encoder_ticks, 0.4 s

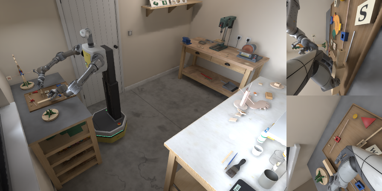R joints 36 59 -44 107 90 -39 114, 659 -169 1027, 8 99 -7, 50 -10 -86, 26, tips 15 21 122, 17 80 124, 6 47 80, -11 43 71. L joints 67 40 -104 103 -20 -34 42, 628 -17 929, 77 -1 -64, 2 100 0, 24, tips 15 -30 134, 26 -70 135, 7 -71 135, -11 -44 63. Torso joints 822. Base. Camera 750 1804 2081, -50 -63 -59, -78 62 0
2455,2720,1550,3262,3068,1607,3341,26,15,21,122,17,80,124,6,47,80,-11,43,71,2807,2503,865,3216,1825,1657,2530,24,15,-30,134,26,-70,135,7,-71,135,-11,-44,63,822,0,0,2048

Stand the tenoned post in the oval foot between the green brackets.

2455,2720,1549,3262,3068,1606,3341,27,15,21,122,16,80,124,6,47,80,-11,44,71,2816,2505,863,3223,1835,1653,2527,10,18,-57,124,24,-56,130,6,-57,129,-11,-45,61,822,0,0,2048
